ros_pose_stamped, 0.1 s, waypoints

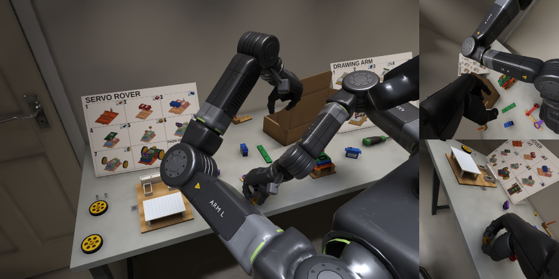R 407 10 18, 0 0 -100, 94 35 0, 13, tips 15 31 124, 24 59 125, 7 59 125, -9 40 58, -21 40 53. L 438 -91 301, 29 -8 -95, 26 97 0, 22, tips 15 -21 124, 16 -72 125, 6 -44 74, -10 -40 66, -22 -39 59. Base. Camera -22 424 667, 70 -42 -57, -54 -84 -4
right_pose: {position: {x: 0.4073, y: 0.0099, z: 0.0180}, orientation: {x: 0.572, y: 0.820, z: 0.000, w: 0.000}}
right_gripper: {position: 0.0128}
right_thumb: {thumb_x: 0.0151, thumb_y: 0.0312, thumb_z: 0.1241}
right_index: {index_x: 0.0235, index_y: 0.0592, index_z: 0.1253}
right_middle: {middle_x: 0.0067, middle_y: 0.0589, middle_z: 0.1251}
right_ring: {ring_x: -0.0094, ring_y: 0.0404, ring_z: 0.0580}
right_little: {little_x: -0.0212, little_y: 0.0403, little_z: 0.0526}
left_pose: {position: {x: 0.4382, y: -0.0909, z: 0.3012}, orientation: {x: 0.129, y: 0.980, z: -0.021, w: 0.152}}
left_gripper: {position: 0.0218}
left_thumb: {thumb_x: 0.0150, thumb_y: -0.0210, thumb_z: 0.1244}
left_index: {index_x: 0.0155, index_y: -0.0719, index_z: 0.1251}
left_middle: {middle_x: 0.0064, middle_y: -0.0437, middle_z: 0.0739}
left_ring: {ring_x: -0.0102, ring_y: -0.0401, ring_z: 0.0660}
left_little: {little_x: -0.0217, little_y: -0.0390, little_z: 0.0593}
base: {forward: 0.0000, left: 0.0000, turn_left: 0.000}

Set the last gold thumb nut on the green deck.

right_pose: {position: {x: 0.4075, y: 0.0094, z: 0.0350}, orientation: {x: 0.570, y: 0.822, z: 0.001, w: 0.001}}
right_gripper: {position: 0.0003}
right_thumb: {thumb_x: 0.0170, thumb_y: 0.0501, thumb_z: 0.1177}
right_index: {index_x: 0.0221, index_y: 0.0496, index_z: 0.1224}
right_middle: {middle_x: 0.0058, middle_y: 0.0506, middle_z: 0.1213}
right_ring: {ring_x: -0.0094, ring_y: 0.0408, ring_z: 0.0570}
right_little: {little_x: -0.0212, little_y: 0.0411, little_z: 0.0516}
left_pose: {position: {x: 0.4382, y: -0.0907, z: 0.3012}, orientation: {x: 0.130, y: 0.979, z: -0.018, w: 0.154}}
left_gripper: {position: 0.0215}
left_thumb: {thumb_x: 0.0151, thumb_y: -0.0208, thumb_z: 0.1244}
left_index: {index_x: 0.0155, index_y: -0.0711, index_z: 0.1251}
left_middle: {middle_x: 0.0064, middle_y: -0.0439, middle_z: 0.0740}
left_ring: {ring_x: -0.0102, ring_y: -0.0402, ring_z: 0.0658}
left_little: {little_x: -0.0215, little_y: -0.0389, little_z: 0.0592}
